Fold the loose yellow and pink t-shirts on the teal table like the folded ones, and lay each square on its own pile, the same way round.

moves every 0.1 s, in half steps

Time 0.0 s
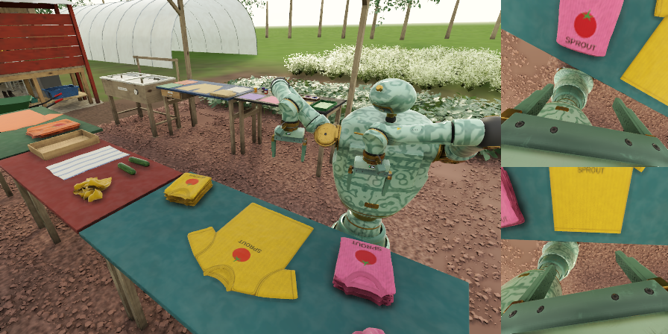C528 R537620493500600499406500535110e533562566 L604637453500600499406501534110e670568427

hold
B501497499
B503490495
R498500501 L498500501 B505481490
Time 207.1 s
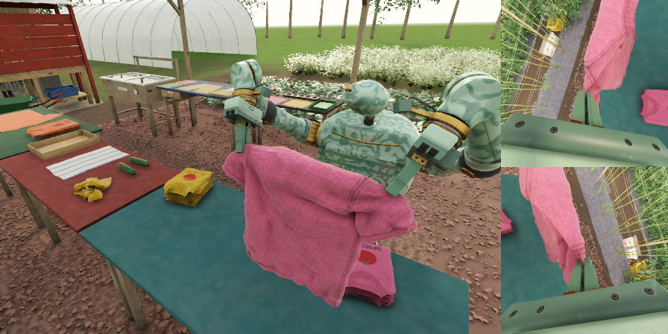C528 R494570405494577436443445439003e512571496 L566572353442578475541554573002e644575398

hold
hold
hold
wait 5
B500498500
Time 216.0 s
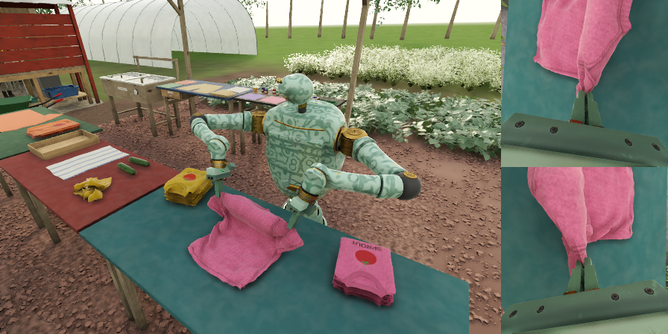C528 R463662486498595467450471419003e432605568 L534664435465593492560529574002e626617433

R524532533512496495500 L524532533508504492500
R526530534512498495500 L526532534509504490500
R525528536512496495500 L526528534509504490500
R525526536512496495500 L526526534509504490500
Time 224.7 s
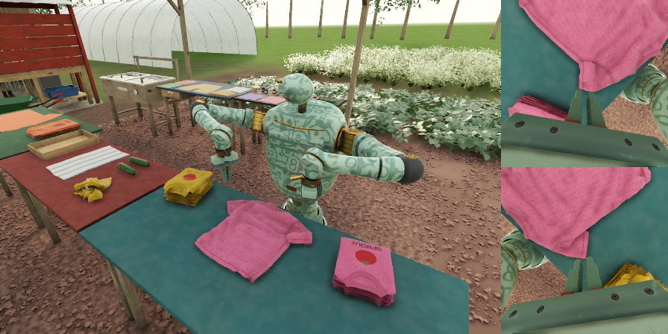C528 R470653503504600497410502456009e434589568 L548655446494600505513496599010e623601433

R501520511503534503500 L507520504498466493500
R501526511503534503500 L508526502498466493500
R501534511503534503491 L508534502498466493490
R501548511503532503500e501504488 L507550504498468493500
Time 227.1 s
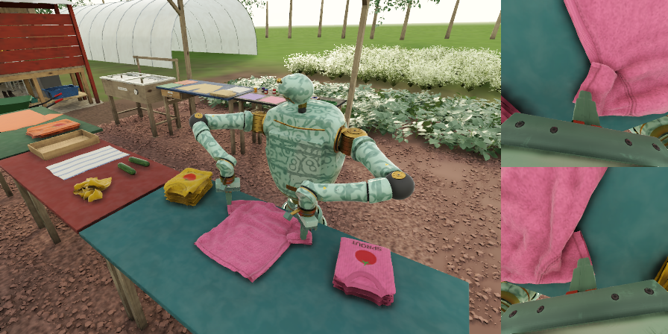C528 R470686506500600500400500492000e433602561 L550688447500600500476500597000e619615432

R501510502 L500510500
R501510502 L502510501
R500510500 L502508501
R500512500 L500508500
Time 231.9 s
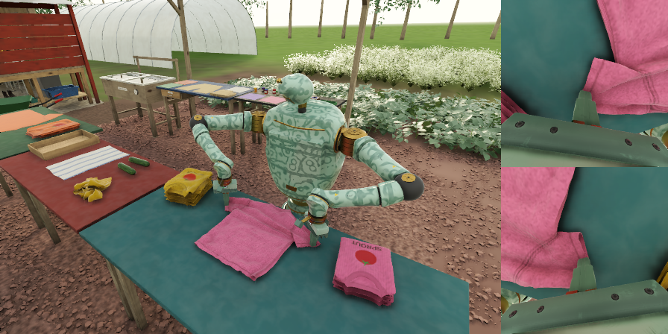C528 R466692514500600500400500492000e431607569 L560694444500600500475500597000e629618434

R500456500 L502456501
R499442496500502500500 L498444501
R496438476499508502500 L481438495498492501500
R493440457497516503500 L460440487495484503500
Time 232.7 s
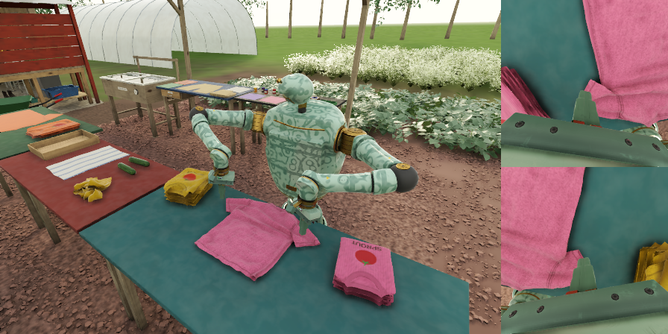C528 R464672498496600495401497514000e434595561 L545674439496600494456504590000e618608432

R488484428488528505500 L433484473494474509500
R488490428489528503500 L433488473494474509500
R489496427489526503500 L431494471493474511500
R489500427489526503500 L430498467495474511500
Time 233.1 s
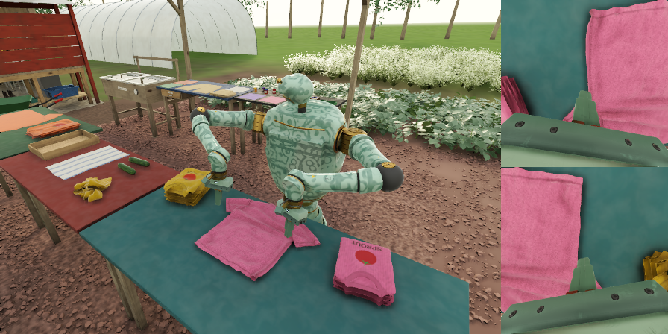C528 R461670482491599489406496534000e438593551 L530672432492599487438505579000e606607431

R489502427489526503500 L430502467495474511500
R489506427487526503500 L430504467495474511500
R490508431487524503500 L434506468495476511500
R492510440489520501500 L444508470495480509500
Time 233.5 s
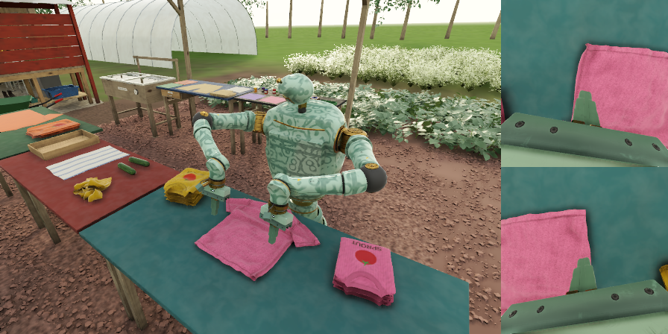C528 R458671466487598483415498552000e443595540 L515673425487598482424502565000e594608432

R496510455491514502500 L458508478496486507500
R495508472493510502500 L471506484496490507500
R497504487 L486504492
hold
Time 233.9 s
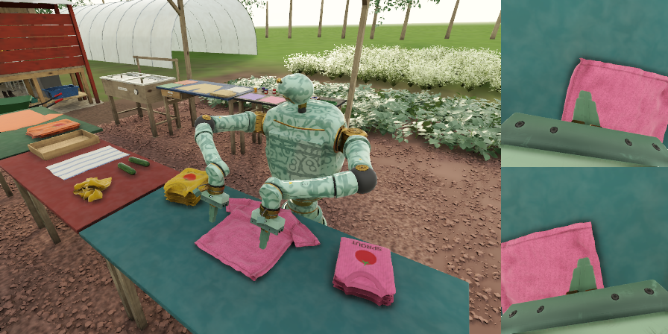C528 R457673459485597480419499559000e446598536 L508675421485597479419500559000e588610433

hold
L502498501500500500500
hold
hold
B502500500
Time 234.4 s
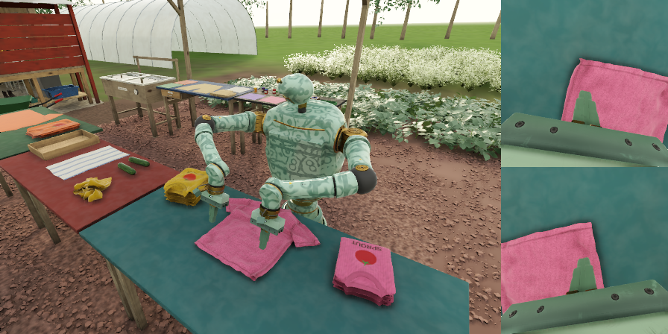C528 R457673459485597480419500559000e445598536 L508675421485597479419500559000e588610433

B507500500
R500500500 B511500500
Re502494499 B515500499
B517501499
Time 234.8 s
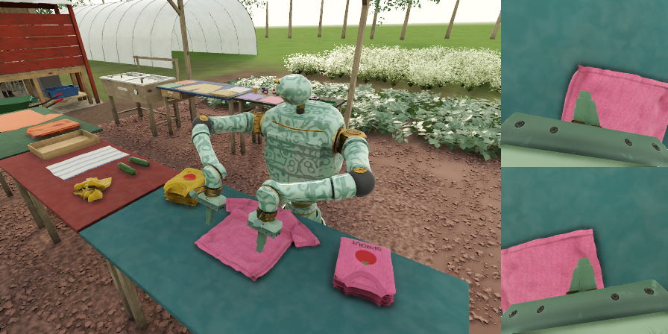C528 R454673454484597480419499559000e443597532 L505674417485597479419500559000e586610430

B517501500
B516500500
B514500499
B511500499
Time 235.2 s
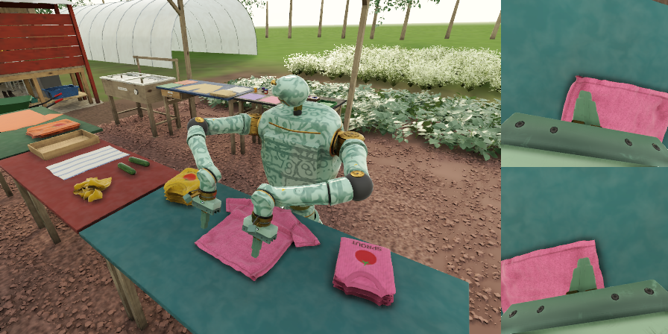C528 R450673449485597480419499559000e439597526 L501675411485597479419500559000e582610424

B507500500
L501498502
hold
hold
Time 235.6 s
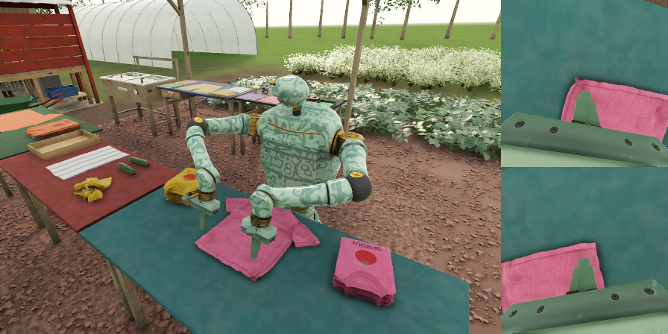C528 R450673448485597480419499559000e438597525 L500675411485597479419500559000e580610422

hold
hold
R496524501 L499524496
R490550499 L500550494
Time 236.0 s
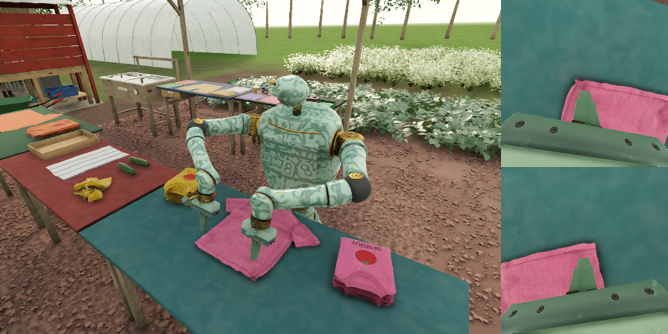C528 R449676448485597480419499559000e438598525 L500678410485597479419500559000e580611423

R486562498 L498564491500498500500
R488556499498498499500 L498558491
R494532500 L499534496
R498510501
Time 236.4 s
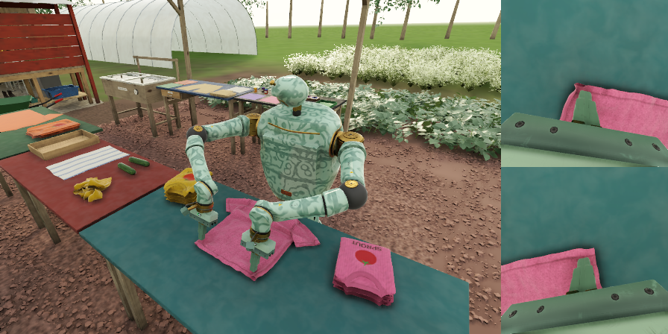C528 R447686448485597479419500558000e438606524 L500688409485597479419500558000e579618423

L502498501
hold
hold
R502502501 L500504500
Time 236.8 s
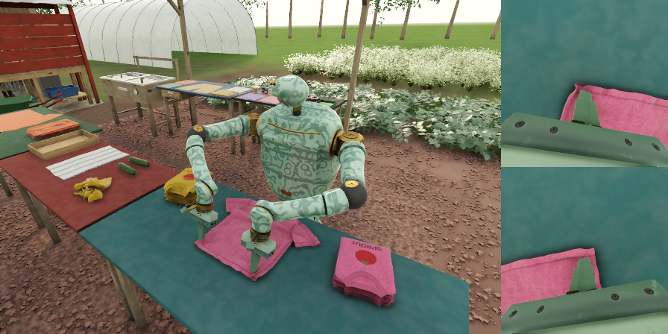C528 R447686448485597479419500558000e438606524 L500688409485597479419500558000e579618423

R502508501 L500508500
R502510501 L501510502
R500510500 L501510502
R499510502 L501510502
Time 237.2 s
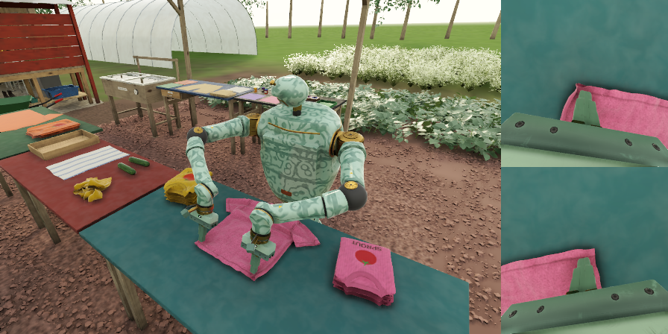C528 R447689448485597479419500558000e438607524 L500691409485597479419500558000e579619424

R501510502499502502500 L500510500
R502510501 L500510500
R502508501500500500500 L499510502
R499508502 L502508501
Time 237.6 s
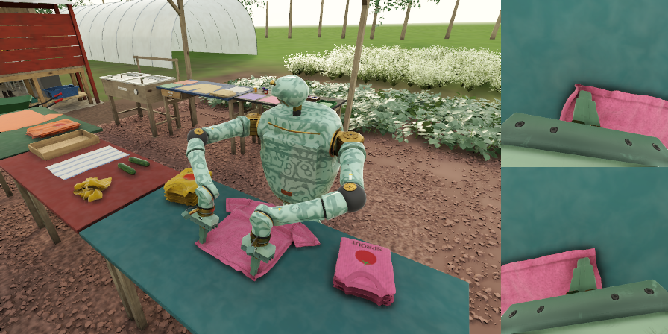C528 R447691448485597479419500559000e438608523 L500693409485597479419500558000e578621424

R499508502 L502508501
R500510500 L500508500
R500510500 L499510502
R500498500 L500498500
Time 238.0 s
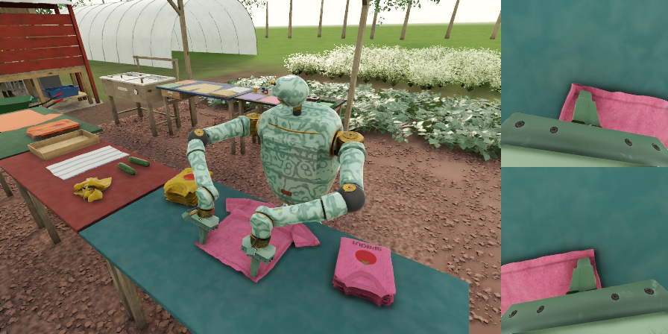C528 R447692448484596479419500559000e439610523 L500694409485597479419500558000e578622424

hold
R500500500 L500500500
hold
hold
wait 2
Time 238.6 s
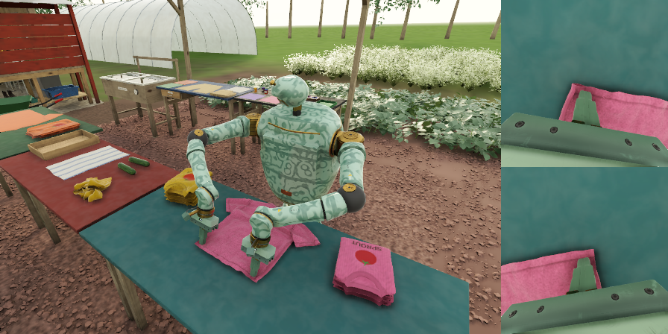C528 R447692448485597479419500559000e438609523 L500694409485597479419500558000e578622424

hold
hold
R499502502 L502500501
L502502501
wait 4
R498502499 L499502498
R497502497 L497502495
R492502492 L495502488
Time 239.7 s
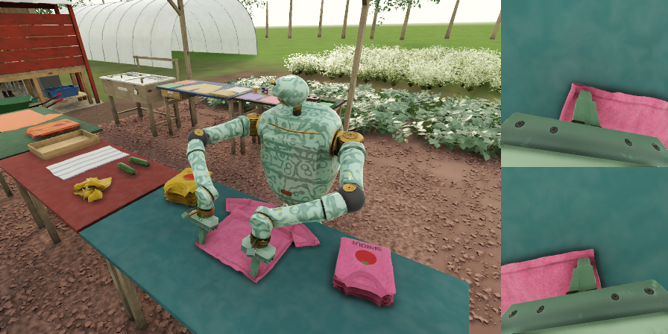C528 R447692447485597479419500559000e439610523 L500694408485597479419500558000e578622424

R487502486 L493502479
R482502481 L491502473
R483502479 L489502472
R483502479 L487502472
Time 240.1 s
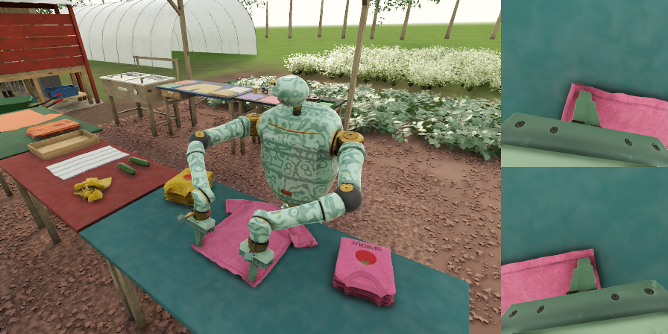C528 R443692444485597479419500559000e440611521 L498695403485597479419500558000e575623425

R482502481 L489500472
R485502486 L493500479499500502500
R490502491 L495502486
R495502495 L496502491
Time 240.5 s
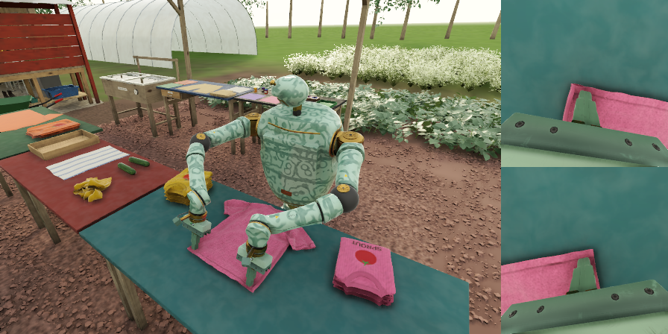C528 R440692441485597479419500559000e441613519 L497695399485597479419500558000e573623426

R499502498
hold
hold
R500490500 L500488500
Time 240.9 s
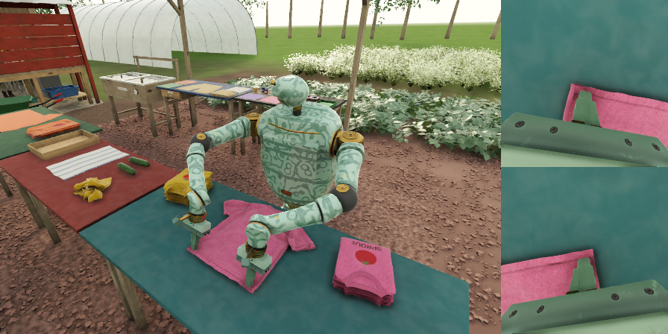C528 R440692440485597479419500559000e442613519 L496694398485597479419500558000e573624426

R500474500 L500472500
R500454500 L502454501
R503442505500498500510 L501442502500500500510
R512440526504490501509 L493446511498498501509
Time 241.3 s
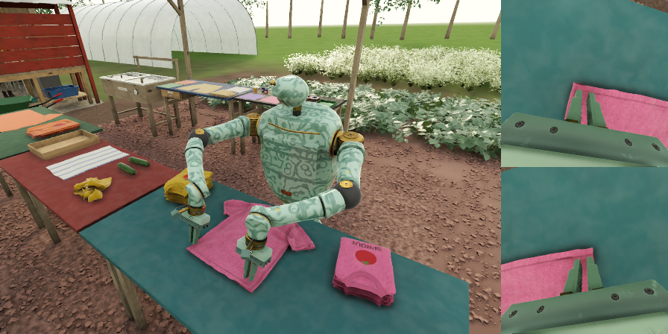C528 R440682441485597479418500558010e440608521 L496684398484596479419500558009e574619425

R518446548508482500507 L483456516493496502507
R524458563511476499500 L478468521493496504500
R527470568513472499507 L477480523493494504508
R531480569513472499500 L475486522493494504500
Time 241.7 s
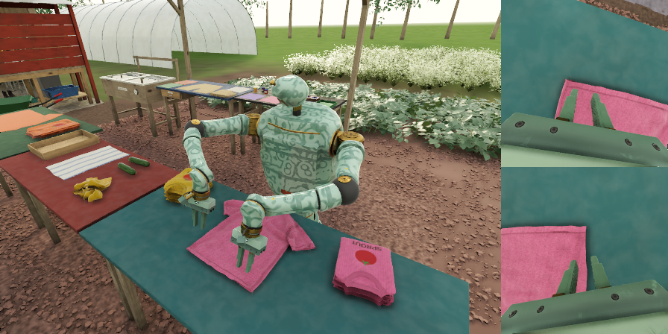C528 R446674455488598484409496541025e435601530 L491679403482595473416500555026e573615425

R533486569511472497506e481480540 L473490524493494504505
R536490566511472497500e484482537 L471492523493494504500
R538494564511472497504e488488530 L470494525495494505503
R541498561511472497500e491488525 L467496524495492505500
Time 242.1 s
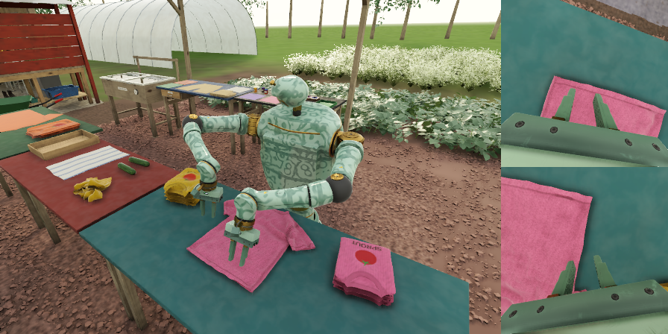C528 R453672468492599489402495521035e431597538 L485677408481592467414500551034e567614427

R544500558511470497503e492494521 L463498523495492503503
R547502554511470497500 L458498524495494503500
R550504553509472496503 L456498523495494503500
R550506551509472496500 L454498523495492503500
